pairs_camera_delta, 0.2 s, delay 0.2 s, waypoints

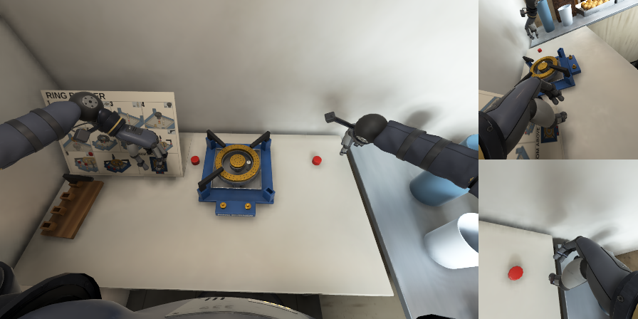R 372 -42 741, 0 59 81, 52 -69 50, 32, tips 15 23 124, 24 70 125, 7 71 126, -10 40 66, -22 39 60. L -266 19 639, 4 79 62, -99 12 -8, 23, tips 15 -28 125, 24 -66 126, 6 -66 126, -10 -40 66, -22 -39 60. Base. Head 6 54. Camera 673, 0 -58 -81

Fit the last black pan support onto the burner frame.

R: position x=-1 y=+0 z=+0 grip=-1 thumb thumb_x=+0 thumb_y=-1 thumb_z=+0 index index_x=+0 index_y=+1 index_z=+0 middle middle_x=+1 middle_y=+0 middle_z=+0 ring ring_x=+0 ring_y=+0 ring_z=+0 little little_x=+0 little_y=+1 little_z=+0 | L: position x=-88 y=+12 z=-6 rotation rx=-0.7 ry=+19.0 rz=+26.5 grip=+1 thumb thumb_x=+0 thumb_y=+0 thumb_z=+0 index index_x=+1 index_y=+0 index_z=+0 middle middle_x=+0 middle_y=+0 middle_z=+0 ring ring_x=+0 ring_y=-1 ring_z=+0 little little_x=+0 little_y=+0 little_z=+0 | base forward=+0 left=+0 turn_left=+0.0 | head pan=-0.8 tilt=+0.0
